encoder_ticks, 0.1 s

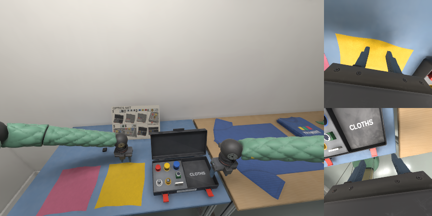R joints 93 65 -123 134 -112 67 -115, 504 -295 182, 0 0 -100, 13 -99 0, 70. L joints 80 51 -116 109 70 -60 -111, 650 268 58, 1 -1 -100, 7 -100 1, 45. Torso joints 858. Base. Camera 153 2 837, 83 2 -55, 2 -100 0
3100,2790,646,3571,772,2812,744,70,2955,2630,726,3293,2842,1365,786,45,858,0,0,2048

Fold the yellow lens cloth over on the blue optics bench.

3101,2790,646,3571,772,2813,744,70,2954,2632,727,3288,2847,1365,778,45,858,0,0,2048
